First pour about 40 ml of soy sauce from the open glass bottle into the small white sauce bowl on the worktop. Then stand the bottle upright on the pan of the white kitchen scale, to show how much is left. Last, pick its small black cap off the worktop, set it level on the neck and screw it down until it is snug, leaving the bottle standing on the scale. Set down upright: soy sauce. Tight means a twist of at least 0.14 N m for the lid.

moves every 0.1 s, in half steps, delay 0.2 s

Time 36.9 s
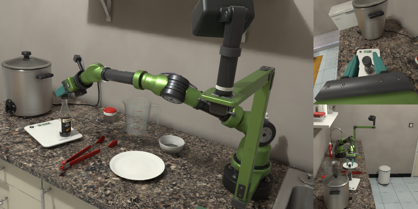C520 R412602551431555547557500582042e519564485

R498500496500464500500
R498498496500466500500
R498498496502466499500e521486567
R498498496502464499500
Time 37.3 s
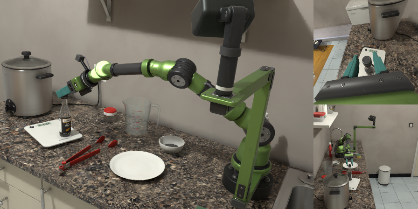C520 R412602551421555528533501594042e524556498

R498498496500464500500
R498500496500466500500
R501502497500466500500
R500500496500466500493
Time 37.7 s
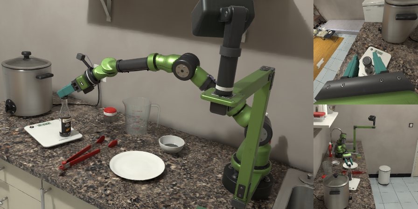C520 R412602550417555506507500600042e527557511

R500500496498466501500
R501500497498468501500
R500502500500480500500
R500502500
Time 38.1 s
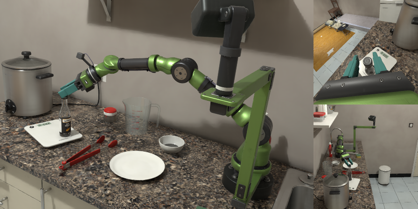C520 R412602549418555484481500598035e526566521

hold
R500500500500500500465
hold
R500500500
